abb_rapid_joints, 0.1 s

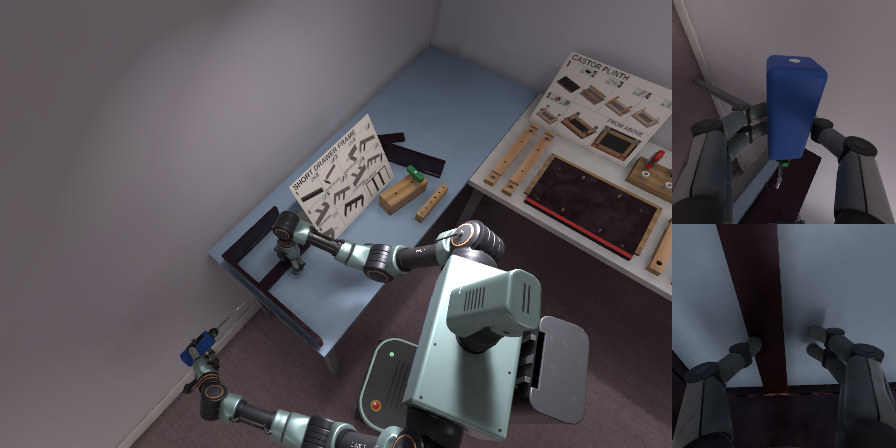R joints 37 -4 70 6 -104 -158, 604 -163 32, 5 16 -99, -95 31 0, 51, tips 0 -34 146, 12 34 147, -12 33 147. L joints 34 9 56 52 -49 132, 746 208 40, 70 -48 -53, 52 -17 84, 35, tips 0 29 146, 12 -23 144, -12 -23 144. Torso joints 736. Base. Camera 205 235 1253, 22 -44 -87, -93 -37 -4
T_ROB_R: MoveAbsJ [36.7,-4.3,70.2,6.0,-103.5,-157.7], vmax, fine, tool0;
T_ROB_R: g_MoveTo 50.9;
T_ROB_R: Set_thumb [0.0,-34.3,145.6];
T_ROB_R: Set_index [11.5,34.0,147.2];
T_ROB_R: Set_middle [-11.5,33.4,147.0];
T_ROB_L: MoveAbsJ [33.8,8.8,56.5,52.3,-49.3,132.4], vmax, fine, tool0;
T_ROB_L: g_MoveTo 35.0;
T_ROB_L: Set_thumb [0.0,29.2,146.2];
T_ROB_L: Set_index [11.5,-22.9,143.9];
T_ROB_L: Set_middle [-11.5,-22.8,144.0];
Set_torso [735.9];
Set_base [0.0,0.0,0.0];

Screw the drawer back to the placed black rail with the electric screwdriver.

T_ROB_R: MoveAbsJ [38.5,-3.4,61.4,8.3,-102.1,-157.7], vmax, fine, tool0;
T_ROB_R: g_MoveTo 55.5;
T_ROB_R: Set_thumb [0.0,-38.6,148.8];
T_ROB_R: Set_index [11.5,33.7,147.1];
T_ROB_R: Set_middle [-11.5,33.7,147.0];
T_ROB_L: MoveAbsJ [33.8,7.1,53.4,51.9,-47.0,130.9], vmax, fine, tool0;
T_ROB_L: g_MoveTo 20.1;
T_ROB_L: Set_thumb [0.0,-12.0,127.1];
T_ROB_L: Set_index [11.5,8.8,128.1];
T_ROB_L: Set_middle [-11.5,9.9,128.0];
Set_torso [734.2];
Set_base [-0.2,0.1,0.0];
